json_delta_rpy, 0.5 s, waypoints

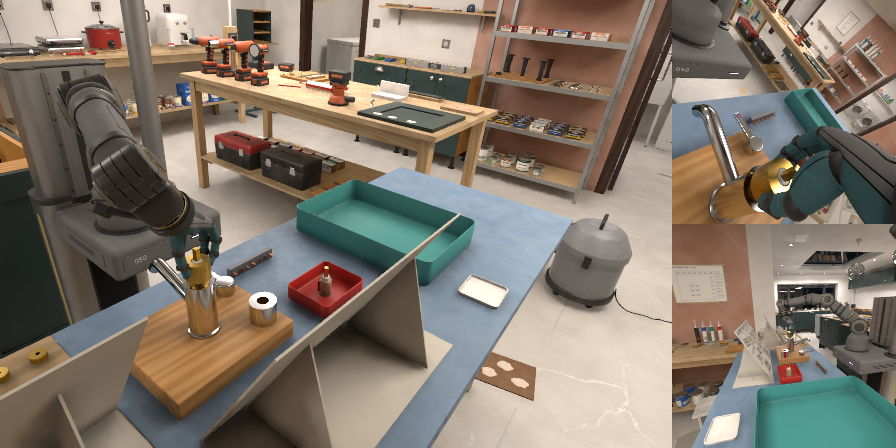R 493 -107 173, 0 0 -100, -25 97 0, 33, tips 13 16 104, 20 61 105, 5 62 106. Base. Camera 991 -430 560, -52 72 -47, 79 61 6

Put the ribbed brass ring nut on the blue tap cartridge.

{"arm": {"position": {"x": 0.9, "y": -0.5, "z": 1.8}, "rotation": {"roll": 0.0, "pitch": -0.1, "yaw": -11.0}, "grip": 0.23, "thumb": {"thumb_x": 1.3, "thumb_y": 23.1, "thumb_z": -6.1}, "index": {"index_x": -1.4, "index_y": -9.8, "index_z": -1.9}, "middle": {"middle_x": -0.2, "middle_y": -12.1, "middle_z": -4.0}}, "base": {"forward": 0.0, "left": 0.1, "turn_left": 0.0}}
